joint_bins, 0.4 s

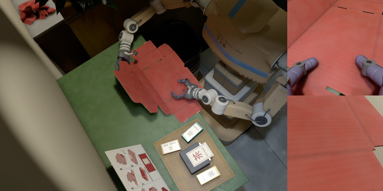R joints 20 50 -18 69 -29 40 62, 535 -359 992, 73 68 -1, 29 -30 91, 42, tips 0 -30 146, 0 29 147. L joints 33 9 -64 89 -30 -25 127, 347 -137 875, 23 -82 -52, -96 -28 1, 61, tips 0 41 146, 0 -36 146. Torso joints 540. Base. Camera 737 372 2549, -13 -34 -93, -73 66 -14

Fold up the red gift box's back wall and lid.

89 155 164 183 118 124 199 85 128 128 128 128 128 128 129 128 129 129 126 128 130 51 128 121 127 128 134 127 128 128 128 128
